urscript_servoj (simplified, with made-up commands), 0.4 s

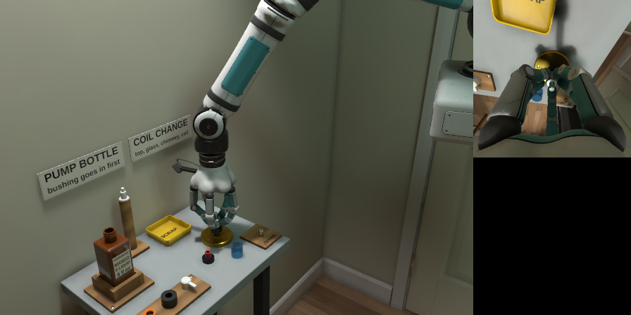R joints -22 64 83 0 32 167, 606 223 59, 1 0 -100, -82 -57 -1, 22, tips 0 -16 147, 15 -5 147, 11 14 147, -13 18 147, -21 -7 147. Torso joints 845. Camera 169 1004 641, 39 -82 -43, -91 -42 -3
servoj([-0.3854, 1.1183, 1.4538, 0.0038, 0.5603, 2.9186])
rq_move(220)
set_thumb([0.000, -0.016, 0.147])
set_index([0.015, -0.005, 0.147])
set_middle([0.011, 0.014, 0.147])
set_ring([-0.013, 0.018, 0.147])
set_little([-0.021, -0.007, 0.147])
set_torso([0.845])

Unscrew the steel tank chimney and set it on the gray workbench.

servoj([-0.3890, 1.1181, 1.4536, -0.0097, 0.5630, 2.5379])
rq_move(250)
set_thumb([0.000, -0.009, 0.142])
set_index([0.005, -0.002, 0.141])
set_middle([0.003, 0.003, 0.141])
set_ring([-0.007, 0.010, 0.141])
set_little([-0.011, -0.004, 0.142])
